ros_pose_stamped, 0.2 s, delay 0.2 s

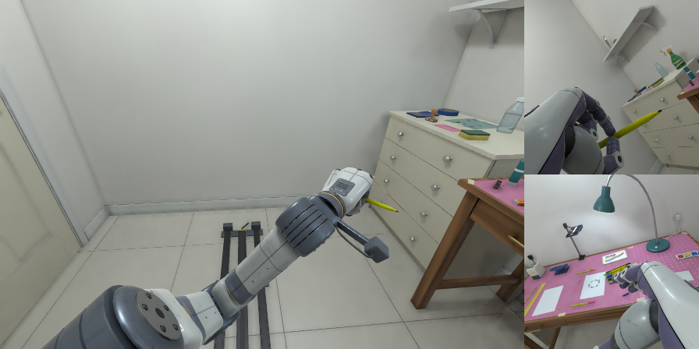R 408 -423 399, 68 45 -58, 58 -81 6, 96, tips 15 -12 123, 21 106 124, 4 106 125, -13 107 122, -28 104 102. L 557 239 151, 76 8 -65, -64 -6 -76, 0, tips 18 -36 107, 19 -53 109, 6 -46 63, -10 -43 56, -22 -41 51. Base. Head 49 29. Camera 111 68 441, 57 66 -48, 76 -65 0
right_pose: {position: {x: 0.4082, y: -0.4231, z: 0.3986}, orientation: {x: -0.843, y: -0.286, z: -0.441, w: 0.114}}
right_gripper: {position: 0.0960}
right_thumb: {thumb_x: 0.0149, thumb_y: -0.0120, thumb_z: 0.1231}
right_index: {index_x: 0.0211, index_y: 0.1056, index_z: 0.1242}
right_middle: {middle_x: 0.0039, middle_y: 0.1063, middle_z: 0.1253}
right_ring: {ring_x: -0.0126, ring_y: 0.1067, ring_z: 0.1216}
right_little: {little_x: -0.0282, little_y: 0.1044, little_z: 0.1022}
left_pose: {position: {x: 0.5572, y: 0.2388, z: 0.1507}, orientation: {x: -0.672, y: 0.610, z: -0.281, w: 0.312}}
left_gripper: {position: 0.0000}
left_thumb: {thumb_x: 0.0180, thumb_y: -0.0361, thumb_z: 0.1066}
left_index: {index_x: 0.0188, index_y: -0.0529, index_z: 0.1087}
left_middle: {middle_x: 0.0064, middle_y: -0.0455, middle_z: 0.0629}
left_ring: {ring_x: -0.0101, ring_y: -0.0432, ring_z: 0.0558}
left_little: {little_x: -0.0217, little_y: -0.0415, little_z: 0.0506}
base: {forward: 0.0000, left: 0.0000, turn_left: 0.000}
head: {pan: 0.858, tilt: 0.501}

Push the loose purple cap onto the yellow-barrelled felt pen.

right_pose: {position: {x: 0.4068, y: -0.4228, z: 0.3994}, orientation: {x: -0.842, y: -0.286, z: -0.442, w: 0.114}}
left_pose: {position: {x: 0.5564, y: 0.2391, z: 0.1513}, orientation: {x: -0.672, y: 0.609, z: -0.281, w: 0.313}}
left_thumb: {thumb_x: 0.0209, thumb_y: -0.0580, thumb_z: 0.0916}
left_index: {index_x: 0.0252, index_y: -0.0309, index_z: 0.0887}
left_middle: {middle_x: 0.0063, middle_y: -0.0450, middle_z: 0.0632}
left_ring: {ring_x: -0.0102, ring_y: -0.0435, ring_z: 0.0556}
left_little: {little_x: -0.0220, little_y: -0.0415, little_z: 0.0514}
base: {forward: 0.0021, left: 0.0023, turn_left: 0.190}
